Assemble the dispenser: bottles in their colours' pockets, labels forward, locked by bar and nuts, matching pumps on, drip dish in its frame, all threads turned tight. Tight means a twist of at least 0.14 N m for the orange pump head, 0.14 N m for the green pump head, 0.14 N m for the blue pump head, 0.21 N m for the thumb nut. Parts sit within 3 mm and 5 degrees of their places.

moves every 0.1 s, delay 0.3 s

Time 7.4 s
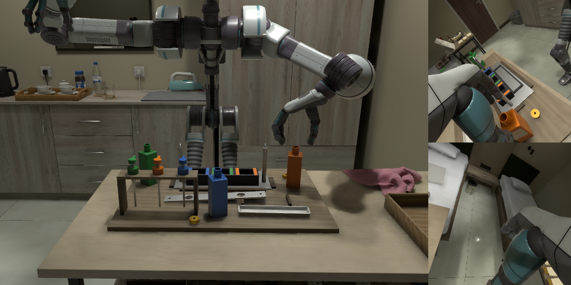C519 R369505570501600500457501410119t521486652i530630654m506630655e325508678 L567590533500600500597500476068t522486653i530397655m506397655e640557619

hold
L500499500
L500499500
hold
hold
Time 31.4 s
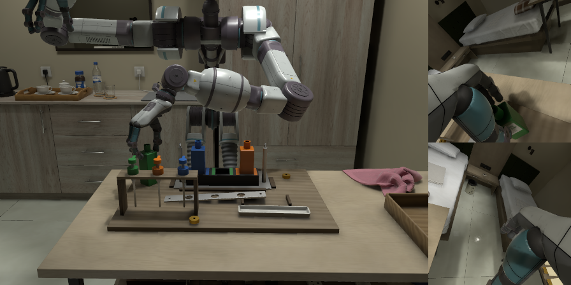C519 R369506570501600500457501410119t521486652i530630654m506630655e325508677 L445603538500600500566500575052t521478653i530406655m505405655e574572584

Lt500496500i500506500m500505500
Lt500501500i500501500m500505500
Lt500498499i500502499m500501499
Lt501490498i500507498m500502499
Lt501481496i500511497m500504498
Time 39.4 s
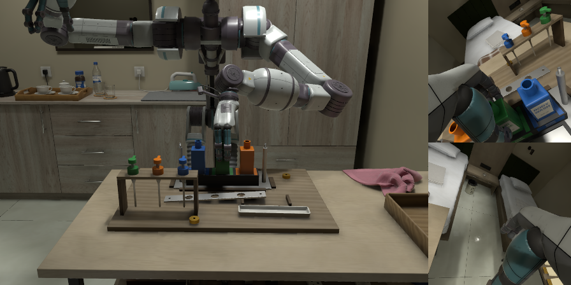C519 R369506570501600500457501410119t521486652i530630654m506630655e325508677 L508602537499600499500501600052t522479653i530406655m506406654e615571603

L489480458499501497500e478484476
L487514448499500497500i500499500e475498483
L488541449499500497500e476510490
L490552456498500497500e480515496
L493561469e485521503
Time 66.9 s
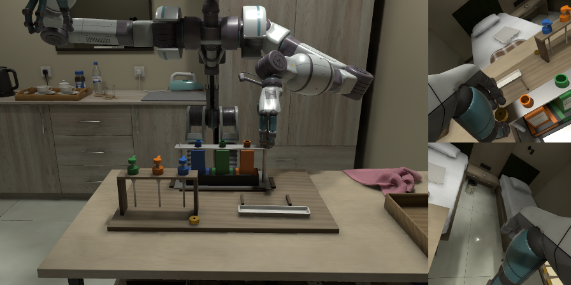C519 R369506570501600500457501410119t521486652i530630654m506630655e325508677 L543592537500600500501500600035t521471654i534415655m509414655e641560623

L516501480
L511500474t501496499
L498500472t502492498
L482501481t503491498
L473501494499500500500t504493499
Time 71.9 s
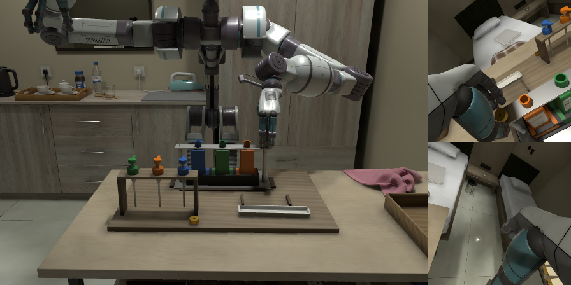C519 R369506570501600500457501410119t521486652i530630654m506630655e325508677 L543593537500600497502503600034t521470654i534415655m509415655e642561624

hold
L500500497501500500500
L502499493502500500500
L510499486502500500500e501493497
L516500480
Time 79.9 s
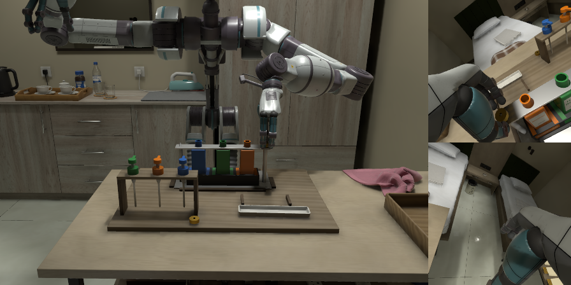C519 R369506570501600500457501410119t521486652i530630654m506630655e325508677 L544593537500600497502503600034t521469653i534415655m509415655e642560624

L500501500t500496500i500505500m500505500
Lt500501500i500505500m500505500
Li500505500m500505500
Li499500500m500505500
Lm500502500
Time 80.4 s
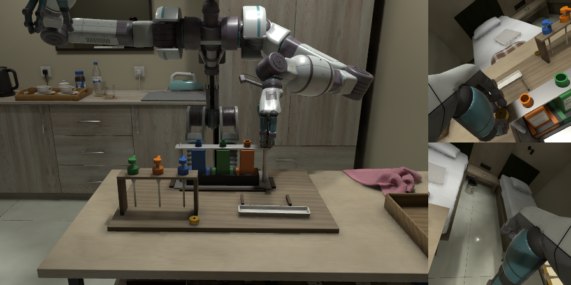C519 R369506570501600500457501410119t521486652i530630654m506630655e325508677 L544593537500600497502503600021t521465653i534423655m509424655e642560624

Lt501487497i499507498m499505497
Lt502477494i499512496m499509495
Lt502479495
Lt502478494i498512496m500509496
hold
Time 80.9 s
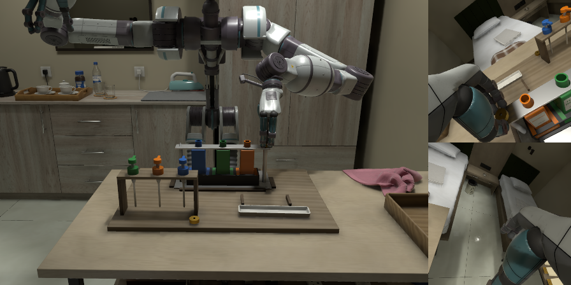C519 R369506570501600500457501410119t521486652i530630654m506630655e325508677 L544593537500600497502503600018t521464653i534425655m509427654e642560624

hold
hold
hold
L499499500
hold
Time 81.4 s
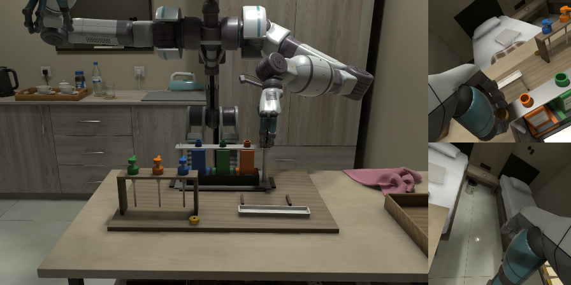C519 R369506570501600500457501410119t521486652i530630654m506630655e325508677 L544593537500600498502502600016t521463653i534426654m509427654e642560624

hold
L499499501499507500500t503474491i497513495m499511495
L500499501499514500500t503479493i497511496m499509496
L500499500500518500500
L500499500500519501500t502476492i498513495m499510495
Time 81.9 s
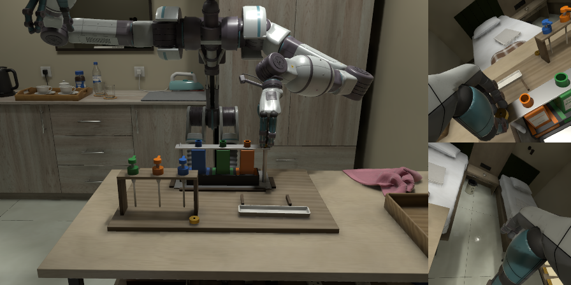C519 R369506570501600500457501410119t521486652i530630654m506630655e325508677 L543593537500600498503502600016t521463653i534426654m509427654e643560625

L499499500500519501500t500473491i498516495m499511495
L499499500500518501500t499470489i497517494m499512495
L499499500500518500500m500511495e507488505
L499499500500518500500
L499499500500514501500t495471489i498518493
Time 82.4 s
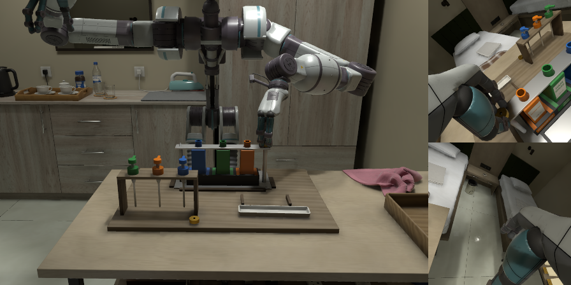C519 R369506570501600500457501410119t521486652i530630654m506630655e325508677 L544593537499600497536503593014t526462653i534425655m508429653e648555629

L499499500500510501500
L498498501500507500500
L499500500500500500500t493471489m500509495
hold
Lt492470489
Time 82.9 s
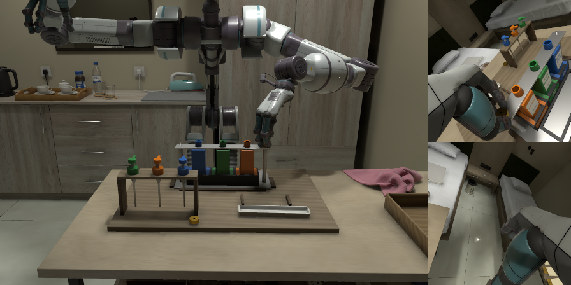C519 R369506570501600500457501410119t521486652i530630654m506630655e325508678 L544593537499600497555503584014t528462653i535425655m508430653e649552630

hold
hold
L499498501500502500500t491471489m500509496
L498497501500504500500
L498497501500506500500
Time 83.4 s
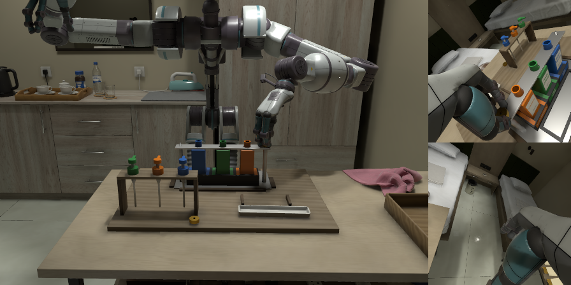C519 R369506570501600500457501410119t521486652i530630654m506630655e325508678 L544593537498600498553503585014t527462653i535425655m508430653e649552630

L498497501500506500500t490471488
L498497501500506500500
L498497501500505500500
L498497501500504500500
hold
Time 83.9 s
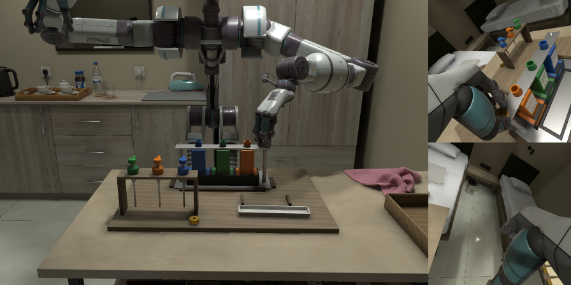C519 R369506569501600500457501410119t521486652i530630654m506630655e325508678 L544593537499600498558503581014t526462653i535425655m508429654e650552630

Lt489471488m500509495
hold
Lt492478493i497513496m500507497
Lt497493498i499504499m500503499
Lt501500500i500499500m500501500
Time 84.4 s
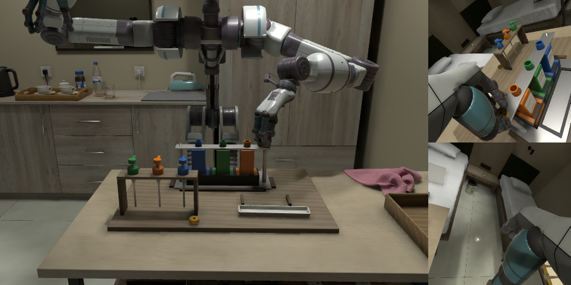C519 R369506570501600500457501410119t521486652i530630654m506630655e325508678 L544593537499600498561503579014t525462653i535425655m508429654e650552630

L499497501t501500500m500499500
Lt500501500i500499500
Lm500499500
Lt499502499i500498499m500497499
Lt498506499i500493499m501490499
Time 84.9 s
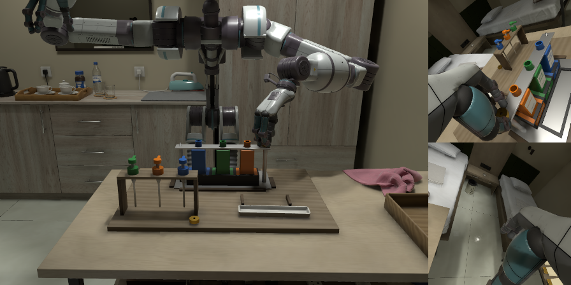C519 R369506569501600500457501410119t521486652i530630654m506630655e325508678 L544592537498600498562503579018t527464653i535423655m508428654e650551630

L499500501t496508500i499491500m501485499
Lt496506500m501486500
Lt497502501m501494501
Lt498499501m500500501
hold
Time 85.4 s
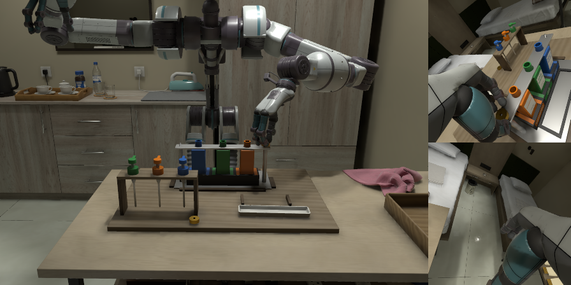C519 R369506570501600500457501410119t521486652i530630654m506630655e325508678 L543592537498600498562503578037t523471653i534415655m509413654e650551630

L499492499t499500500i500498500m500501500
L498477497500501500500m500499500
L489468487500505500500
L475471470500510499500
L462481457501515499500
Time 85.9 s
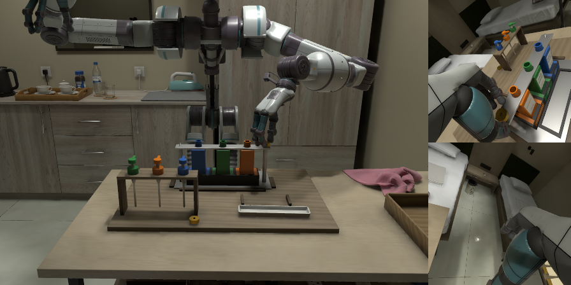C519 R369506570501600500457501410119t521486652i530630654m506630655e325508678 L543590537498600498562503579037t521471654i534413655m509413654e649550629

L457490449501517499500e454504444
L456497448500518500500e451502447
L457499449499518500500
L457500450499518500500
L457500450499517499500
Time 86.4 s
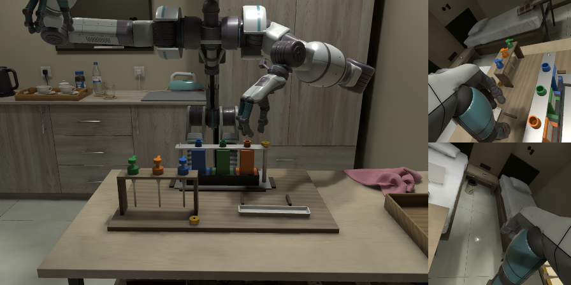C519 R369506569500600501457501410119t521486652i530630654m506630655e325508677 L528579519499600499578501563039t521472653i534412655m509412655e630551605

L456504450500517499500
L456509449499517499500
L459517451499516500500
L464524456499515500500
L470534463499513499500
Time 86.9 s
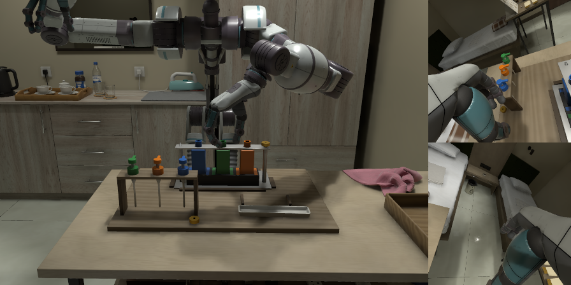C519 R369506570500600500457501410119t521486652i530630654m506630655e325508677 L505580493500600501594500535039t521472653i534412655m509412655e597550581

L477547473499509499500e444499488
L486559483499505499500e458509496
L495565492e474518503
L501562497e484522506
L503551500e490519506
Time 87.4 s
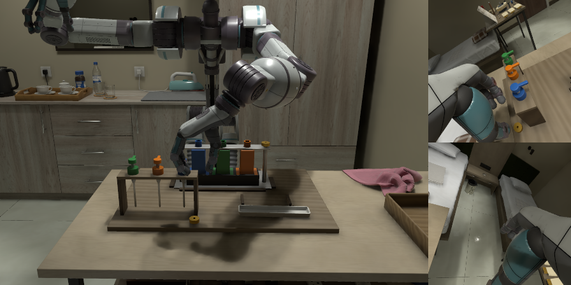C519 R368506570500600500457501410119t521486652i530630654m506630655e325508678 L489597475500600501599500512039t521472653i534412655m509412655e564548572

L502534500499500500500
L501516500
L501505500
hold
hold
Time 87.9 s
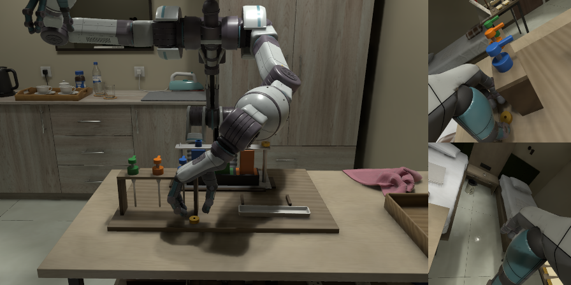C519 R369506570500600500457501410119t521486652i530630654m506630655e325508678 L488621473500600501599500511039t521472653i534412655m509412655e557556574

hold
hold
L499502500
L497503501
L497505501
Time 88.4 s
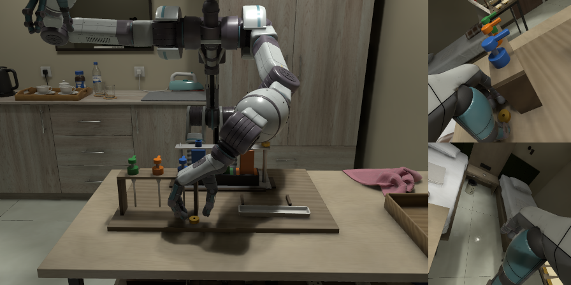C519 R369506570501600500457501410119t521486652i530630654m506630655e325508678 L488622473500600500599500511039t521472653i534412655m509412655e558556574

L498505501
L500506500
L500506500
L500506500
L499506500
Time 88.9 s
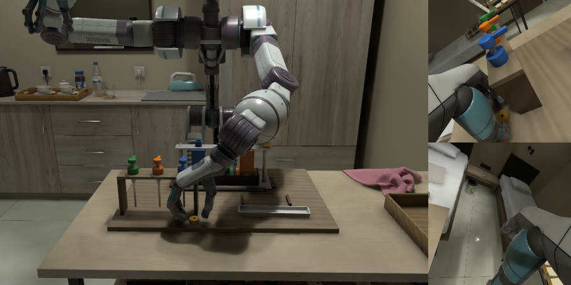C519 R369506570501600500457501410119t521486652i530630654m506630655e325508678 L487624473500600500599500511039t521472653i534412655m509412655e557557574

L500506500
L500506500
L500500500
hold
Lt501500500
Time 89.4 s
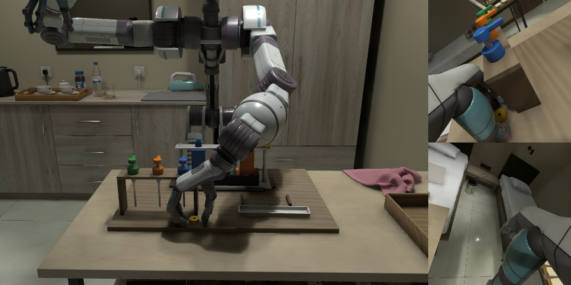C519 R369505570501600500457501410119t521486652i530630654m506630655e325508678 L487626473500600500599500511039t521472653i534412655m509412655e555557574

hold
hold
hold
Lt500498500i500503500m500503500
Lt500495500i500506500m500505500
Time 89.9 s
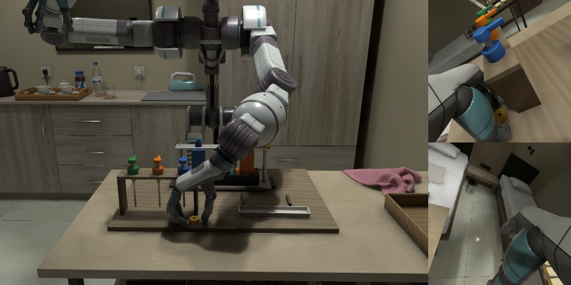C519 R369506570501600500457501410119t521486652i530630654m506630655e325508678 L487626473500600500599500511039t521472653i534412655m509412655e555557574

Lm500505500
Lt500495500i500506500m500505500
L500500500t500495500i500506500m500505500
Li500506500m500505500
Lt500496500i500506500m500505500
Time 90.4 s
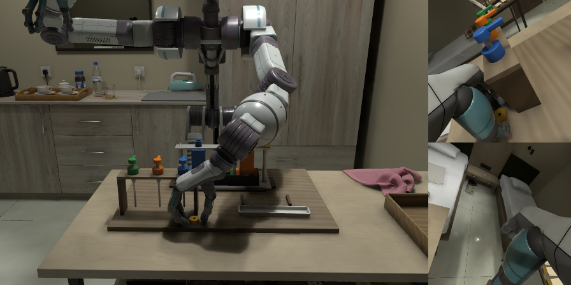C519 R369506570501600500457501410119t521486652i530630654m506630655e325508678 L487626473500600500599500511030t522468653i534417655m509417655e555557574

Lt500495500i500506500m500505500
Lt499500500i500506500m500501500
Lt500498499i500502499m500501499
Lt500493498i499503498m500503498
Lt501488497i499503498m500504498
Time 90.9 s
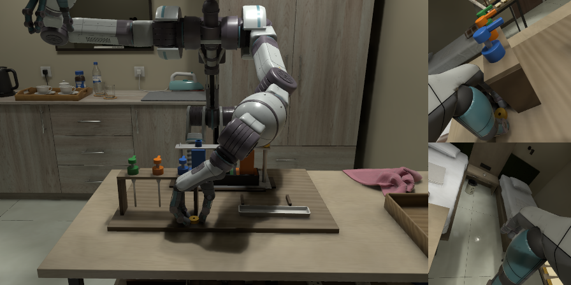C519 R369506570501600500457501410119t521486652i530630654m506630655e325508678 L487626473500600500599500511019t522464654i534425655m509423655e555557574

Lt501489498
hold
Lt501491498m500504499
Li499504499
hold
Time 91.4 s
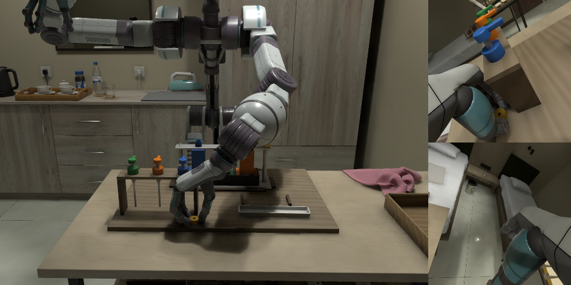C519 R369506570501600500457501410119t521486652i530630654m506630655e325508678 L487626473500600500599500511018t521463653i534426654m509423654e555557574

L500495500
L500480500t502491498i499505499m499505498
L501461500
L500443500
L501434501t501490497m500505498e518476493
